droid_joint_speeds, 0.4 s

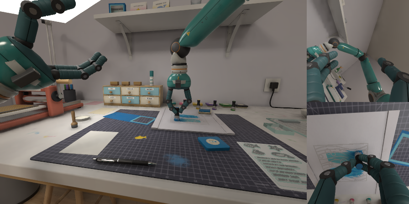R joints -27 142 25 88 -55 52 151, 532 -423 57, 7 -8 -99, 70 71 0, 5, tips 0 -11 145, 12 10 146, -12 11 146. L joints 54 9 -13 99 -54 51 -108, 468 -93 265, -5 -83 55, -51 50 70, 90, tips 0 54 146, 12 -53 147, -12 -53 147. Torso joints 366. Head -34 11. Camera 170 -53 184, 81 -56 -18, -56 -83 0

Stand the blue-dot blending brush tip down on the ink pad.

[0.10, -0.03, -0.02, 0.01, 0.00, 0.09, -0.01, 1.00, 0.000, 0.000, 0.000, 0.000, -0.003, 0.000, 0.000, 0.000, 0.000, 0.00, 0.00, 0.00, 0.00, 0.00, 0.00, 0.00, 0.29, 0.000, 0.000, 0.000, 0.000, 0.000, 0.000, 0.000, 0.000, 0.000, 0.000, 0.00, 0.00]
